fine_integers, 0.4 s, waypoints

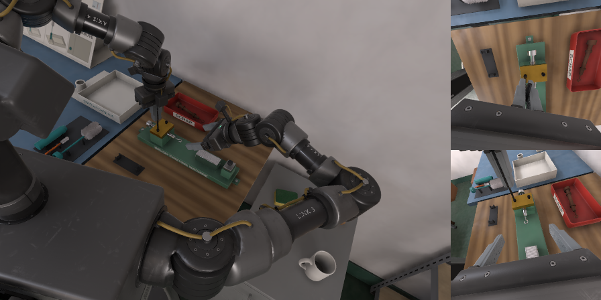R 506 -149 127, 21 74 -64, 96 -28 0, 93. L 527 2 147, 0 1 -100, 81 -58 0, 5. Base. Camera -79 -260 790, 64 2 -76, 21 -96 16
50614,-14905,12688,-19680,-14809,-9145,9287,52716,249,14720,-27925,-14290,-91,457,0,0,0

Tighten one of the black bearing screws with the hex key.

50610,-14864,12737,-19750,-14881,-9060,9287,52236,336,14672,-17652,-25907,-96,17,3,1,-3
